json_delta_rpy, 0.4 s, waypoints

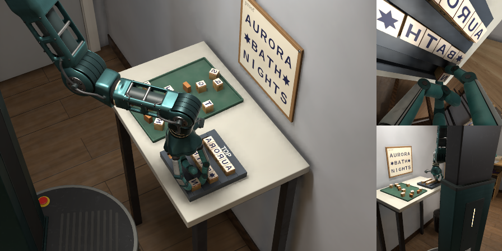R 450 -200 39, 16 -36 -92, 40 -83 39, 32, tips 0 29 107, 20 12 157, -18 10 156. Base. Camera 391 -1190 1357, 4 67 -74, 100 -8 -2

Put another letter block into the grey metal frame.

{"arm": {"position": {"x": 0.1, "y": 0.1, "z": -0.3}, "rotation": {"roll": 0.3, "pitch": 0.0, "yaw": -0.5}, "grip": 0.20, "index": {"index_x": 8.0, "index_y": 5.0, "index_z": -2.0}, "middle": {"middle_x": -6.0, "middle_y": 4.0, "middle_z": 0.0}}, "base": {"forward": 0.3, "left": 0.0, "turn_left": 0.0}}
